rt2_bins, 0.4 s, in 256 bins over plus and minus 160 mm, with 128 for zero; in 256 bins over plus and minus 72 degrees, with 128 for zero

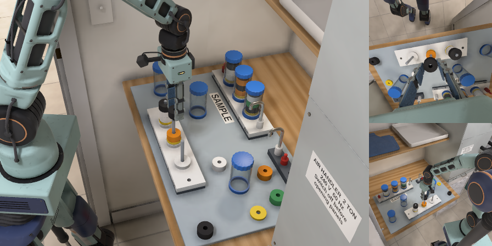R 357 237 180, 1 0 -100, -43 90 0, 41. Base. Camera 430 -692 989, -4 73 -68, 100 6 1

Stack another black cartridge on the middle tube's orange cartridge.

0 123 128 121 128 128 128 187 128 128 128
